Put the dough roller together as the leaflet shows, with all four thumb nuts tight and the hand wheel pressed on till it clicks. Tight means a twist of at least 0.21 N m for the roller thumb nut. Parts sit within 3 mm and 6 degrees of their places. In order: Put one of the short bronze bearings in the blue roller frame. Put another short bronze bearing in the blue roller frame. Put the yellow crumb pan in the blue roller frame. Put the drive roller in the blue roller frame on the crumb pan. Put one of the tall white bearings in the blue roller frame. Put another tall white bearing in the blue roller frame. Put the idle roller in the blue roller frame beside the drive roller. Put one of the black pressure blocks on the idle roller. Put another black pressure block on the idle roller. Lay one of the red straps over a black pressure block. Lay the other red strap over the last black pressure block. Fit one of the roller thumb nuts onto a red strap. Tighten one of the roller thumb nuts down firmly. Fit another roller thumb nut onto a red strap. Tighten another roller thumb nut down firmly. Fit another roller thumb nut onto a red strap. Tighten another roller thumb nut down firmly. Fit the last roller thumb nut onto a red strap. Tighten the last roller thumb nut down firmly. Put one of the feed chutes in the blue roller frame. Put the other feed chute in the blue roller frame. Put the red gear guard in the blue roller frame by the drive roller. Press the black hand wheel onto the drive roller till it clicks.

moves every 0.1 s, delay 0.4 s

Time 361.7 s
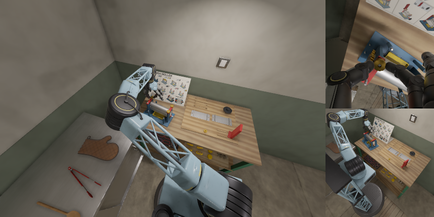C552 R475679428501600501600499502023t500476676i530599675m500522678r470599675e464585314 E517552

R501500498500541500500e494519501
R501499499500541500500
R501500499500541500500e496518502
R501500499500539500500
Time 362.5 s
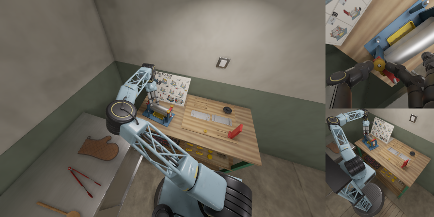C552 R475679428501600501526500403023t500475676i530599675m500521677r470599675e460594313 E517552

hold
R501500499500500500500
hold
hold
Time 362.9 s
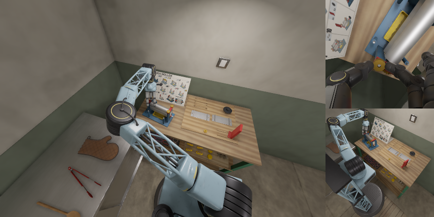C552 R475680428500600501502501400023t500475676i530599675m500521677r470599675e459596313 E517552

hold
R501500499500500500500
hold
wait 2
Rt500509498i500499500m500490497
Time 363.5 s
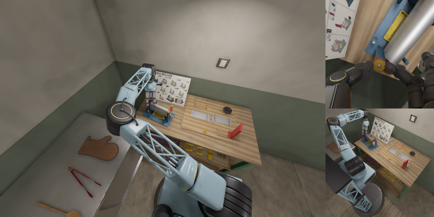C552 R475680428501600501501501400023t500475676i530599675m500521677r470599675e459596313 E517552

R501500499500498500500t500504499m500495499
R501500498500495500500t500499500i500501500m500501500
R502500498500490500500i500501500
R502500499500484500500
R502500499499474500500t500500499m500501500e501504502
R501500499499464500500t500499500m500503500
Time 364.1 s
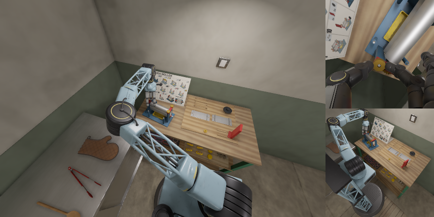C552 R475680428501600501503501400024t500474676i530598675m500522678r470599675e459596313 E517552

R501500499500459500500t500497500m500504500e502498502
R502500499500459501500m500503500e502499502
R502500499500459500500
R502501500500459500500i500509494m500501500r500510494e502499502
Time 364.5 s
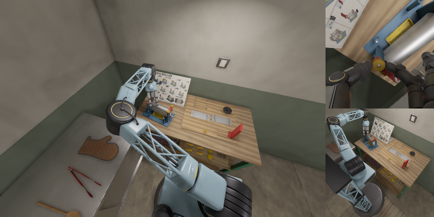C552 R475679428501600500533500405027t500472676i530599675m500523677r470599675e460594313 E517552

R501500500500459500500i500517489m500501500r500514491
R502499500500459500500t500500499i500519487r500515490e503498503
R502499500500459500500i500515489m500501501r500514490
R502500500500459500500i500509492r500512491e503499504
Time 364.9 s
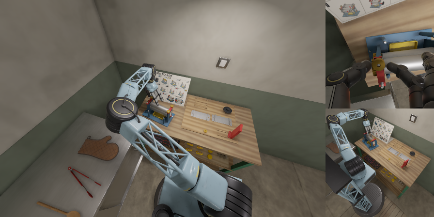C552 R475680428501600501582500442033t500470676i530599675m500526677r470599675e461590313 E517552

R502500500500459501500i500506495r500509493
R502501499500458500500e503500504
R502500500500458500500
R501500499500458500500r500501499e504499505
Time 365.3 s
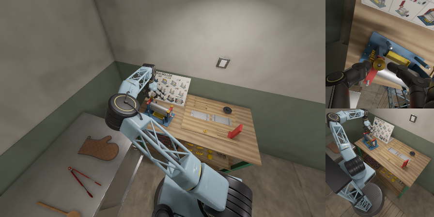C552 R475679428501600501600499501034t500470676i530620661m500527678r470618663e463586314 E517552

R501500501500458500500
R501500500500458500500e504500505
R501500500500457500500r500502498
R501500500500457500500e505499506
